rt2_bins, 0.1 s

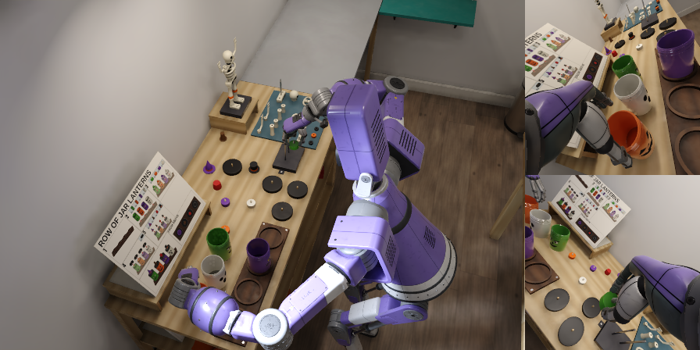R 403 -260 304, 0 0 -100, 94 34 0, 19, tips 15 23 125, 16 68 125, 6 45 63, -10 43 56. L 540 340 152, 0 0 -100, -52 85 0, 96, tips 16 10 123, 21 -99 126, 4 -104 125, -12 -104 122. Base. Camera 17 863 1552, 27 -58 -77, -93 -36 -6

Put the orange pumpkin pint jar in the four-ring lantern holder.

0 128 128 128 128 128 128 245 128 128 128 128 128 128 128 128 128 128 128 128 128 128 127 128 128 128 0 128 128 128 128 128 128 128 128 128 128 128 128 128 128 128
